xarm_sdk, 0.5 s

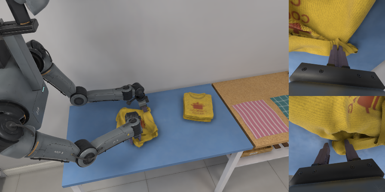R 474 32 826, 1 0 -100, 97 25 1, 44. L 584 269 830, 20 1 -98, 0 100 1, 4. Base. Camera 427 -716 1895, 12 72 -68, 98 -19 -4
right.set_servo_cartesian([473.5, 31.6, 826.3, 179.5, 0.3, 104.8])
right.set_gripper_position(400)
left.set_servo_cartesian([584.3, 268.8, 829.7, 179.6, 11.7, 179.7])
left.set_gripper_position(37)
base.move(0.0, 0.0, 0.0)

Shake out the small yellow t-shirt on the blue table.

right.set_servo_cartesian([472.9, 31.5, 819.7, 179.6, 0.3, 104.8])
left.set_servo_cartesian([584.2, 268.7, 829.5, 179.6, 11.7, 179.8])
left.set_gripper_position(8)
base.move(0.0, -0.1, 0.0)
